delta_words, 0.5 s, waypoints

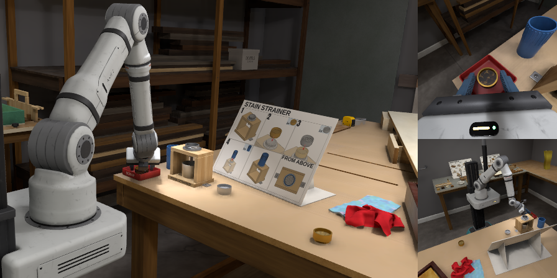R -214 474 1517, -14 62 77, 98 0 18, 57. Camera 506, 1 23 97, 100 -5 0

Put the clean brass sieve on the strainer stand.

R right 48 up 49 near 65 cw 6 tipleft 2 open 17
